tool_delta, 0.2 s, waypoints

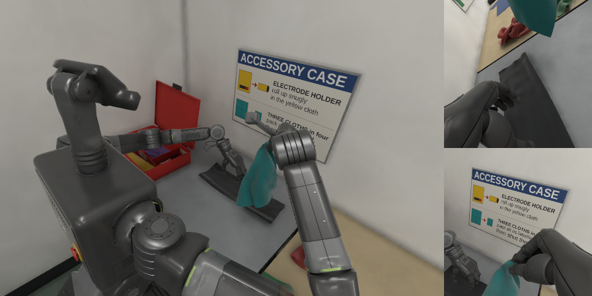R 162 337 533, -17 82 55, 57 -37 74, 0, tips 15 45 125, 21 54 127, 4 49 126, -13 47 122, -28 49 109. L 80 674 780, -2 100 0, -83 -1 56, 67, tips 15 -6 125, 21 -88 126, 4 -88 125, -13 -89 121, -28 -89 109. Base. Camera 1559, 3 55 83, 100 -5 0

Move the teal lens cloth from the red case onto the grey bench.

R500500500500500500500t503524491i498483494m501493496r500500500l500500500 L494473530501499510501t500500500i500500500m500500500r500500500l500499500 B500500500
